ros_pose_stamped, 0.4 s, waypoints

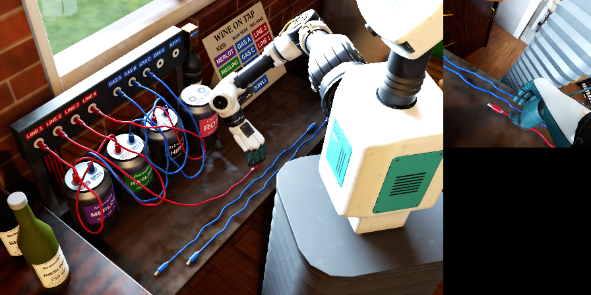R 103 -437 83, -5 -4 -100, -61 80 0, 22, tips 15 28 124, 21 65 125, 4 65 125, -13 66 121, -28 67 109. Base. Camera 403 555 1187, -14 -68 -72, -98 19 1
pose: {position: {x: 0.1029, y: -0.4371, z: 0.0835}, orientation: {x: 0.320, y: -0.947, z: 0.012, w: 0.030}}
gripper: {position: 0.0222}
thumb: {thumb_x: 0.0148, thumb_y: 0.0281, thumb_z: 0.1242}
index: {index_x: 0.0213, index_y: 0.0654, index_z: 0.1251}
middle: {middle_x: 0.0039, middle_y: 0.0652, middle_z: 0.1255}
ring: {ring_x: -0.0127, ring_y: 0.0661, ring_z: 0.1213}
little: {little_x: -0.0278, little_y: 0.0674, little_z: 0.1093}
base: {forward: 0.0000, left: 0.0000, turn_left: 0.000}

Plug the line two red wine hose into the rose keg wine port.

pose: {position: {x: 0.0874, y: -0.4493, z: 0.0197}, orientation: {x: 0.320, y: -0.947, z: 0.012, w: 0.030}}
thumb: {thumb_x: 0.0151, thumb_y: 0.0279, thumb_z: 0.1242}
middle: {middle_x: 0.0042, middle_y: 0.0654, middle_z: 0.1259}
ring: {ring_x: -0.0127, ring_y: 0.0665, ring_z: 0.1214}
little: {little_x: -0.0278, little_y: 0.0675, little_z: 0.1093}
base: {forward: 0.0000, left: -0.0001, turn_left: 0.000}
